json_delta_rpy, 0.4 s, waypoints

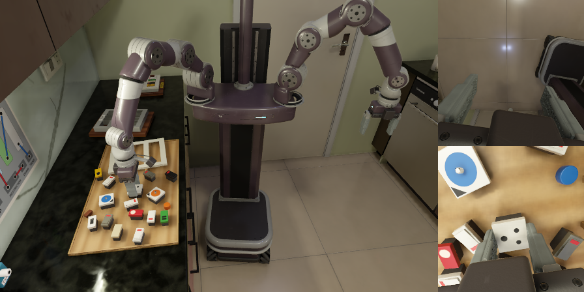R 448 -390 47, -1 0 -100, -99 -13 1, 44. L 181 526 137, 0 0 -100, 0 -100 0, 94. Base. Camera 1131 -27 770, -79 -6 -61, -6 100 -2

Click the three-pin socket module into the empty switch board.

{"right": {"position": {"x": -19.3, "y": -11.3, "z": 60.0}, "rotation": {"roll": -0.2, "pitch": 0.0, "yaw": 0.0}, "grip": 0.36}, "left": {"position": {"x": -0.5, "y": 0.4, "z": -0.1}, "rotation": {"roll": 0.0, "pitch": -0.1, "yaw": 0.0}}, "base": {"forward": 0.0, "left": 0.1, "turn_left": 0.0}}
